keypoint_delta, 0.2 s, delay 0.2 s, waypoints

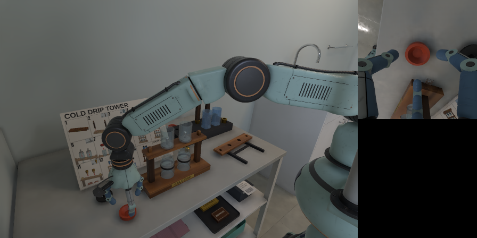R -152 509 454, 1 100 0, -47 1 88, 74, tips 0 -45 146, 39 23 147, -39 22 146. Base. Camera 568, 1 42 91, 100 -3 0

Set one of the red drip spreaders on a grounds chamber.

R499513497500501498497499506t500500500i500500500m500500500 B500500500
